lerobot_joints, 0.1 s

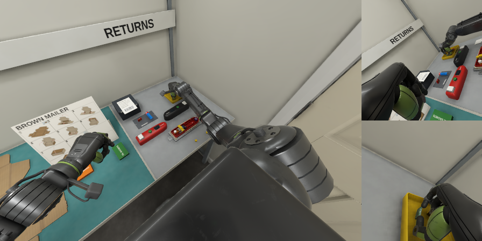R joints 31 26 -6 66 11 -45 20, 653 -424 18, 29 -8 -95, 90 -31 30, 10, tips 17 29 106, 18 63 109, 7 45 62, -10 42 56, -22 42 51. L joints 45 45 -62 136 23 -52 44, 405 15 181, 34 -35 -88, -63 61 -48, 0, tips 21 -44 80, 17 -47 124, 6 -44 74, -10 -40 66, -22 -38 60. Torso joints 452. Base. Head -39 52. Camera 81 -48 594, 48 -39 -78, -62 -78 0
{"right_j1.pos": 31.3, "right_j2.pos": 26.0, "right_j3.pos": -6.4, "right_j4.pos": 66.2, "right_j5.pos": 10.6, "right_j6.pos": -44.5, "right_j7.pos": 19.9, "right_grip.pos": 10, "right_thumb_x.pos": 17.4, "right_thumb_y.pos": 28.9, "right_thumb_z.pos": 106.3, "right_index_x.pos": 17.7, "right_index_y.pos": 62.9, "right_index_z.pos": 108.6, "right_middle_x.pos": 6.5, "right_middle_y.pos": 44.7, "right_middle_z.pos": 62.5, "right_ring_x.pos": -10.4, "right_ring_y.pos": 42.0, "right_ring_z.pos": 56.0, "right_little_x.pos": -22.1, "right_little_y.pos": 42.1, "right_little_z.pos": 50.9, "left_j1.pos": 44.6, "left_j2.pos": 45.4, "left_j3.pos": -62.1, "left_j4.pos": 136.2, "left_j5.pos": 22.6, "left_j6.pos": -52.4, "left_j7.pos": 44.0, "left_grip.pos": 0, "left_thumb_x.pos": 21.0, "left_thumb_y.pos": -43.8, "left_thumb_z.pos": 80.4, "left_index_x.pos": 17.3, "left_index_y.pos": -47.4, "left_index_z.pos": 124.4, "left_middle_x.pos": 6.1, "left_middle_y.pos": -43.5, "left_middle_z.pos": 74.1, "left_ring_x.pos": -10.1, "left_ring_y.pos": -40.2, "left_ring_z.pos": 66.1, "left_little_x.pos": -22.1, "left_little_y.pos": -38.5, "left_little_z.pos": 59.9, "t1.pos": 451.6, "forward.pos": 0.0, "left.pos": 0.0, "turn_left.pos": 0.0, "pan.pos": -38.5, "tilt.pos": 51.6}

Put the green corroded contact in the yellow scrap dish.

{"right_j1.pos": 31.2, "right_j2.pos": 25.7, "right_j3.pos": -6.5, "right_j4.pos": 65.5, "right_j5.pos": 10.5, "right_j6.pos": -43.9, "right_j7.pos": 19.9, "right_grip.pos": 4, "right_thumb_x.pos": 17.0, "right_thumb_y.pos": 31.2, "right_thumb_z.pos": 104.4, "right_index_x.pos": 18.9, "right_index_y.pos": 54.6, "right_index_z.pos": 104.7, "right_middle_x.pos": 6.5, "right_middle_y.pos": 44.7, "right_middle_z.pos": 62.4, "right_ring_x.pos": -10.6, "right_ring_y.pos": 42.2, "right_ring_z.pos": 55.9, "right_little_x.pos": -21.7, "right_little_y.pos": 42.1, "right_little_z.pos": 50.7, "left_j1.pos": 44.6, "left_j2.pos": 45.4, "left_j3.pos": -62.1, "left_j4.pos": 136.1, "left_j5.pos": 22.7, "left_j6.pos": -52.4, "left_j7.pos": 44.0, "left_grip.pos": 0, "left_thumb_x.pos": 21.2, "left_thumb_y.pos": -44.3, "left_thumb_z.pos": 80.5, "left_index_x.pos": 17.0, "left_index_y.pos": -48.1, "left_index_z.pos": 124.9, "left_middle_x.pos": 6.0, "left_middle_y.pos": -43.3, "left_middle_z.pos": 74.3, "left_ring_x.pos": -10.1, "left_ring_y.pos": -40.3, "left_ring_z.pos": 66.0, "left_little_x.pos": -22.3, "left_little_y.pos": -39.0, "left_little_z.pos": 60.7, "t1.pos": 451.5, "forward.pos": 0.0, "left.pos": 0.0, "turn_left.pos": 0.0, "pan.pos": -38.5, "tilt.pos": 51.6}
